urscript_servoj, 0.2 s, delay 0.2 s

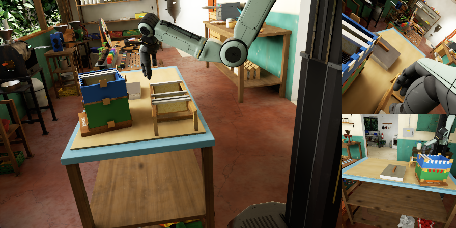R joints 24 19 97 -33 -96 54, 553 -324 1064, -1 -1 -100, 5 -100 1, 28, tips 19 33 149, 31 80 149, 8 79 150, -14 48 80. Torso joints 836. Base. Camera 593 923 1403, -9 -91 -40, -99 14 -8
servoj([0.4181, 0.3311, 1.6892, -0.5836, -1.6734, 0.9394])
rq_move(193)
set_thumb([0.019, 0.033, 0.149])
set_index([0.031, 0.080, 0.149])
set_middle([0.008, 0.079, 0.150])
set_ring([-0.014, 0.048, 0.080])
set_torso([0.836])
set_base([0.000, 0.000, 0.0000])

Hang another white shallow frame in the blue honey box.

servoj([0.4507, 0.1434, 1.8020, -0.5840, -1.6342, 1.0094])
rq_move(194)
set_thumb([0.020, 0.033, 0.149])
set_base([0.000, 0.000, 0.0002])
